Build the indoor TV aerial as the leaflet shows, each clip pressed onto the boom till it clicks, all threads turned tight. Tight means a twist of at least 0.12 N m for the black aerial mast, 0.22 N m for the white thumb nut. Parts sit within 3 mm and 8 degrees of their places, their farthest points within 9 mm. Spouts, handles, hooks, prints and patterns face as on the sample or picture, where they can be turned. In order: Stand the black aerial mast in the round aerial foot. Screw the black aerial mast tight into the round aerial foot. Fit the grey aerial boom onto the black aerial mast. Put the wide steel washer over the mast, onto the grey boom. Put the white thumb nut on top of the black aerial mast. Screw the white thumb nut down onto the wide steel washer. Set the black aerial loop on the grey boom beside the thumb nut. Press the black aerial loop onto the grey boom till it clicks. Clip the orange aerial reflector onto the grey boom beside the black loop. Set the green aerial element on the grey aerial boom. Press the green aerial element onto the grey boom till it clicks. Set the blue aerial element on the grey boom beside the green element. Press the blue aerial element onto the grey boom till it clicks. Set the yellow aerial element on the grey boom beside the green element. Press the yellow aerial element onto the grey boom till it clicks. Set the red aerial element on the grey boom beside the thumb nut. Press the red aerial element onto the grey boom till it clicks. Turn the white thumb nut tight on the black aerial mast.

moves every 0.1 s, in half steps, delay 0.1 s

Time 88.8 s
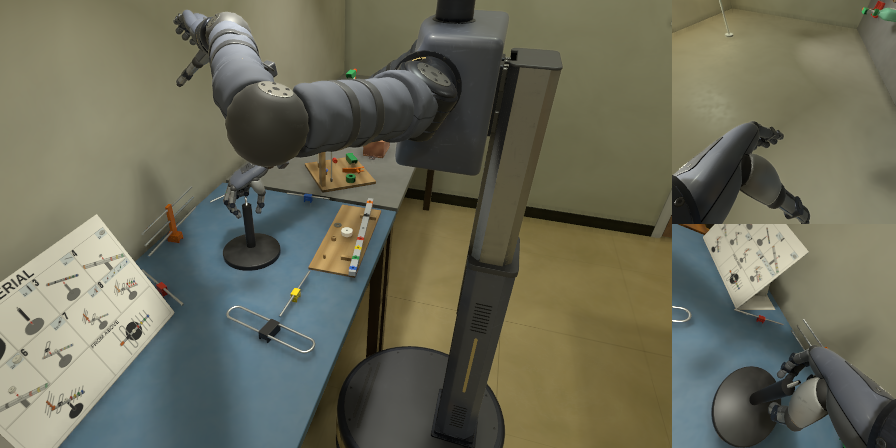C534 R443666515501600501407501463037t516521624i523572626m506573625r490541564l478539558e516617587 L425564495429561535498548412096t515512623i521394624m504394625r487393622l472396602e480554380

R500498502498414500500
R500498502498418498500
R500500500498418498500
R498500500498416500500
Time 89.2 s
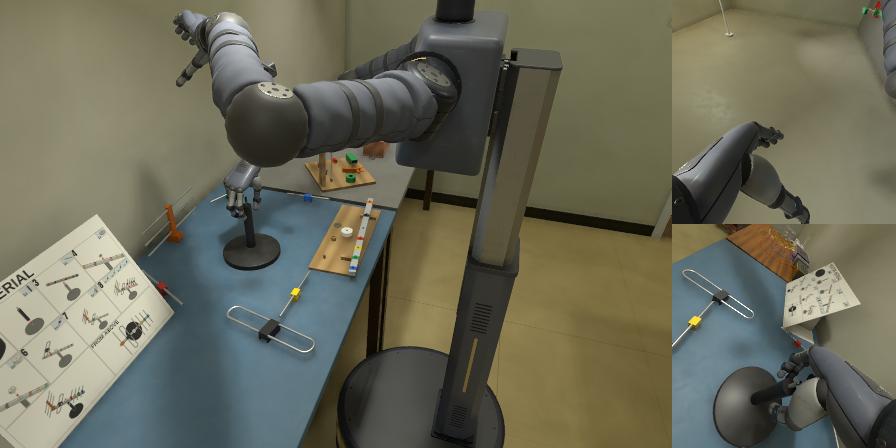C534 R443666515501600501448501415037t515521624i523572626m506573625r490541566l478539559e511607590 L425564494429561535498548412096t515512623i521394624m504394625r487393622l472396602e480554379

R500498500498408500500
R502498500500402500500
R500500498500396500500
R500498498500400500500e443460391
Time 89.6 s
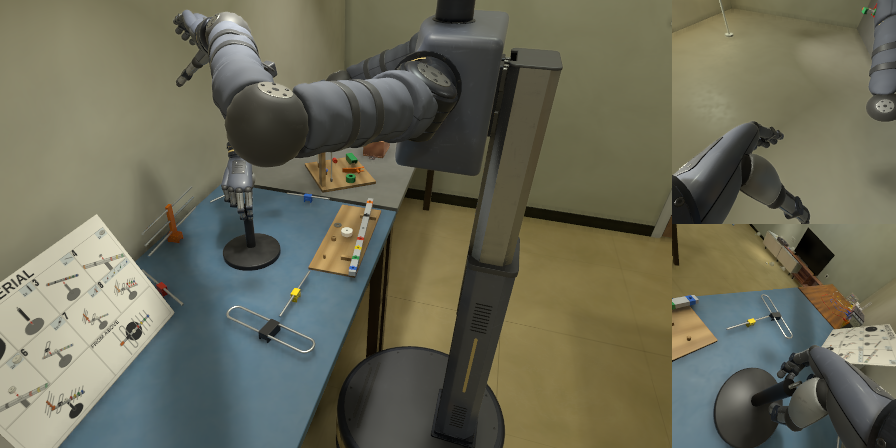C534 R443666516500600501512501401037t515521624i523572626m506573625r490541566l478539559e503605578 L425564494429561535498548412096t515512623i521394624m504394625r487393622l472396602e480554380

R502498498498436500500
R500498502
hold
R501500504502500500500
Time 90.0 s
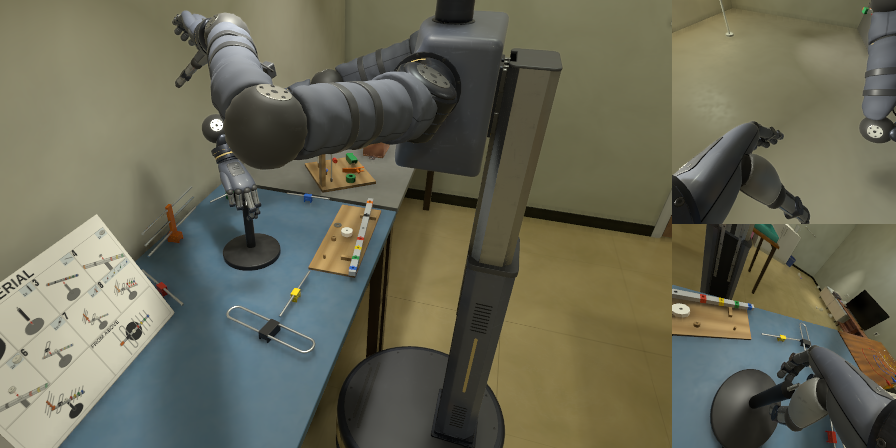C534 R443666515500600499556500417037t515521624i523572626m506573625r490541566l478539559e495600564 L425565494429561535498548412096t515512623i521394624m504394625r487393622l472396602e480554380

R500500502
hold
Rt500504500i500495500m500497501
R498500498500498500500t500505500i500494500m500496501
